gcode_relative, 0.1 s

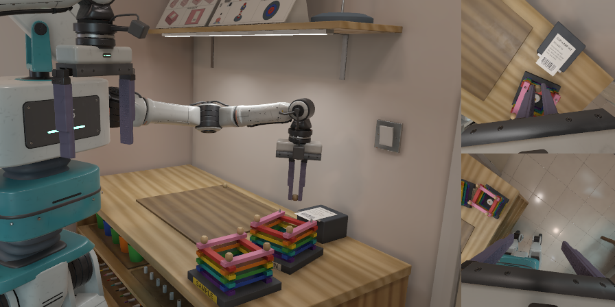R 356 -110 406, 0 0 -100, 0 -100 0, 128. L 486 538 155, -1 0 -100, 94 33 -1, 17. Base. Camera 925 -667 572, -47 85 -23, 87 49 3

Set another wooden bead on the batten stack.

T2 G91 G1 X16.1 Y-12.6 Z-3.1 A0.0 B0.0 C0.0 S0.0
